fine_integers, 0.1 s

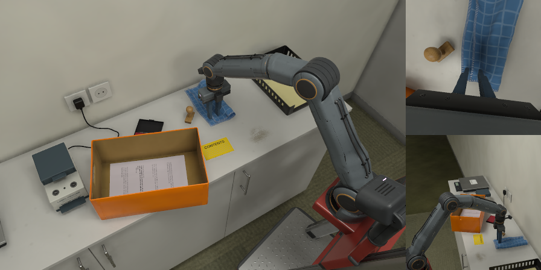R 712 31 25, -1 0 -100, -26 -97 1, 28. Camera 46 759 1174, 43 -43 -80, -70 -72 1
71216,3117,2534,31111,-4072,-166,2792

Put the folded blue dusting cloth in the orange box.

71220,3120,1620,31110,-4078,-155,2792
